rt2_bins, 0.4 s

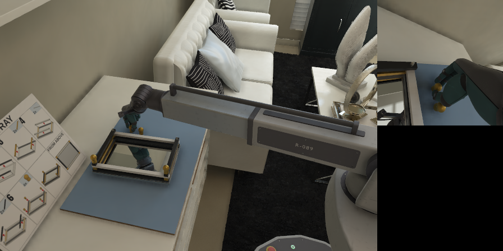R 866 -183 34, -1 1 -100, 79 -62 -1, 17, tips 15 29 122, 24 61 122, 6 61 123, -9 31 78, -18 32 70. Base. Camera 365 696 839, 22 -75 -63, -96 -29 2

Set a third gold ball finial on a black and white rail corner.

0 128 128 128 128 128 128 252 129 133 127 128 131 129 128 124 128 128 127 125 129 127 125 128 128 128
